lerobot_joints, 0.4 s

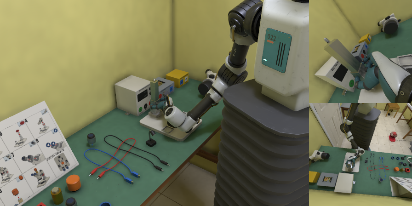R joints -24 26 71 -46 -82 -150, 141 -621 806, 40 -86 -31, -91 -42 0, 23, tips 16 20 117, 16 72 117, 6 44 70, -10 40 62, -21 40 56. Torso joints 418. Base. Camera 722 533 1570, -39 -77 -51, -88 47 -4
{"j1.pos": -24.1, "j2.pos": 25.9, "j3.pos": 70.6, "j4.pos": -46.1, "j5.pos": -82.5, "j6.pos": -150.1, "grip.pos": 23, "thumb_x.pos": 15.5, "thumb_y.pos": 20.1, "thumb_z.pos": 116.8, "index_x.pos": 16.0, "index_y.pos": 71.6, "index_z.pos": 117.3, "middle_x.pos": 6.1, "middle_y.pos": 43.6, "middle_z.pos": 70.5, "ring_x.pos": -9.6, "ring_y.pos": 40.4, "ring_z.pos": 61.9, "little_x.pos": -20.8, "little_y.pos": 39.6, "little_z.pos": 55.8, "t1.pos": 418.1, "forward.pos": 0.0, "left.pos": 0.0, "turn_left.pos": 0.0}

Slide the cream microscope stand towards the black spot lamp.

{"j1.pos": -23.6, "j2.pos": 26.2, "j3.pos": 69.6, "j4.pos": -45.7, "j5.pos": -81.9, "j6.pos": -150.0, "grip.pos": 21, "thumb_x.pos": 15.5, "thumb_y.pos": 22.0, "thumb_z.pos": 116.0, "index_x.pos": 16.1, "index_y.pos": 71.9, "index_z.pos": 115.6, "middle_x.pos": 6.1, "middle_y.pos": 43.3, "middle_z.pos": 68.8, "ring_x.pos": -9.6, "ring_y.pos": 40.8, "ring_z.pos": 61.5, "little_x.pos": -20.9, "little_y.pos": 39.5, "little_z.pos": 55.4, "t1.pos": 418.1, "forward.pos": 0.0, "left.pos": 0.0, "turn_left.pos": 0.0}
